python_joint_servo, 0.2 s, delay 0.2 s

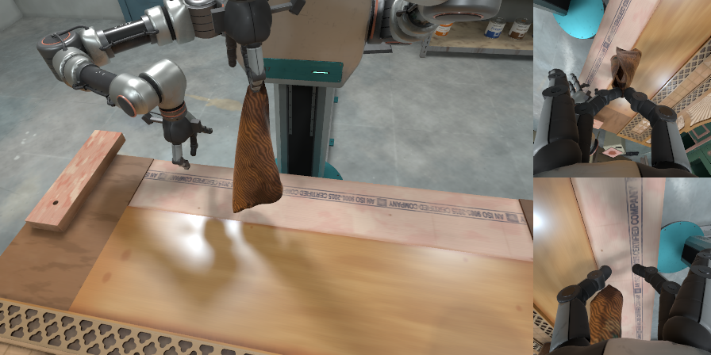R joints 86 57 -84 123 -91 93 68, 402 -241 829, 0 0 -100, -100 3 0, 30, tips 0 -25 145, 23 101 131, 0 22 146, -23 101 131. L joints 122 8 -89 76 -60 103 98, 451 -29 1114, 0 0 -100, 89 46 0, 1, tips 0 11 144, 23 -84 143, 0 -7 146, -23 -81 144. Torso joints 540. Base. Camera 957 118 1456, -63 -17 -76, -20 98 -6
right.servo_j([1.494, 0.992, -1.463, 2.147, -1.581, 1.631, 1.186])
right.gripper.move(0.030)
right.move_thumb(0.000, -0.025, 0.145)
right.move_index(0.023, 0.101, 0.131)
right.move_middle(0.000, 0.022, 0.146)
right.move_ring(-0.023, 0.101, 0.131)
left.servo_j([2.136, 0.145, -1.554, 1.319, -1.041, 1.798, 1.714])
left.gripper.move(0.001)
left.move_thumb(0.000, 0.011, 0.144)
left.move_index(0.023, -0.084, 0.143)
left.move_middle(0.000, -0.007, 0.146)
left.move_ring(-0.023, -0.081, 0.144)
torso.move(0.540)
base.move(0.000, 0.000, 0.000)

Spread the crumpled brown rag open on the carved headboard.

right.servo_j([1.494, 0.989, -1.463, 2.146, -1.581, 1.631, 1.188])
right.move_thumb(0.000, -0.025, 0.144)
right.move_index(0.023, 0.103, 0.129)
right.move_middle(0.000, 0.023, 0.146)
right.move_ring(-0.023, 0.103, 0.129)
left.servo_j([2.149, 0.139, -1.556, 1.308, -1.037, 1.800, 1.722])
left.gripper.move(0.000)
left.move_thumb(0.000, -0.004, 0.137)
left.move_index(0.023, -0.089, 0.140)
left.move_middle(0.000, 0.015, 0.134)
left.move_ring(-0.023, -0.079, 0.144)
